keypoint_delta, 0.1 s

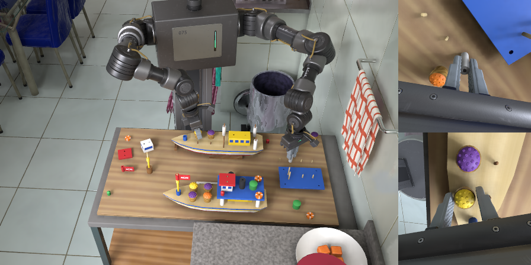R -18 1246 1275, 20 98 6, 26 0 -97, 38. L 367 1277 1169, 0 100 0, -84 0 -54, 14. Base. Camera 1328, -1 70 72, 100 1 0

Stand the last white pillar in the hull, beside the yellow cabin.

R500500500499500506502500493 L500500500512500507489500493 B500500500
